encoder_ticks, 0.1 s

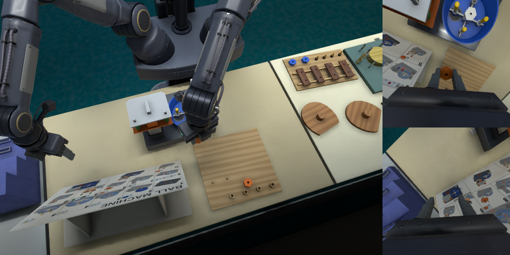R joints 36 26 9 75 -23 70 6, 455 -501 226, 0 0 -100, 47 88 0, 60. L joints -41 58 -12 69 -7 65 54, 502 -88 181, 0 0 -100, -28 96 0, 28. Torso joints 511. Base. Camera 781 -185 913, -40 11 -91, 27 96 0
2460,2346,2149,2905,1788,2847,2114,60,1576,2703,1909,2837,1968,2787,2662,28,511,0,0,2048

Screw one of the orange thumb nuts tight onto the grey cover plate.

2459,2346,2149,2905,1788,2846,2114,60,1513,2705,1892,2790,1998,2849,2796,1,511,0,0,2048
